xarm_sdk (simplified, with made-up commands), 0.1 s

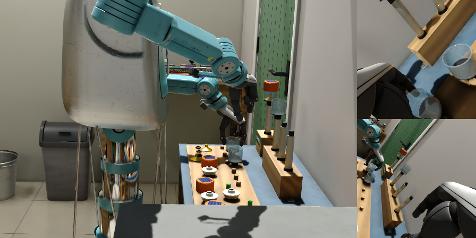R 346 -288 1063, 16 21 -97, 59 77 26, 21, tips 15 22 124, 15 72 126, 6 43 74. L 391 232 819, 0 0 -100, -98 22 0, 29, tips 15 -15 124, 15 -75 125, 6 -44 71. Base. Camera 134 -1652 1404, 3 97 -26, 100 -2 3
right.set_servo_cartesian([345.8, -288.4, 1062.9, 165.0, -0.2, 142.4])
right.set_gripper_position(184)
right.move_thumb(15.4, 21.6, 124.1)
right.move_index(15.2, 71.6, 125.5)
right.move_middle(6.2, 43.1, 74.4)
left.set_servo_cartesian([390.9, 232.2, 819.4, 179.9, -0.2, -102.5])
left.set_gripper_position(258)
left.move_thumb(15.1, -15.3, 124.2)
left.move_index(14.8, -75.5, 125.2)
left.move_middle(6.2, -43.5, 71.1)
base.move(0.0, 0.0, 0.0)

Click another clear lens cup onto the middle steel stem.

right.set_servo_cartesian([345.8, -288.6, 1062.9, 164.9, -0.2, 142.4])
right.set_gripper_position(181)
right.move_thumb(15.5, 21.2, 124.1)
right.move_index(15.7, 71.6, 125.5)
right.move_middle(6.1, 43.2, 74.6)
left.set_servo_cartesian([392.1, 227.7, 840.9, 179.9, -0.2, -102.5])
left.set_gripper_position(129)
left.move_thumb(16.0, -29.0, 122.2)
left.move_index(16.1, -61.7, 123.1)
left.move_middle(6.2, -43.5, 68.9)
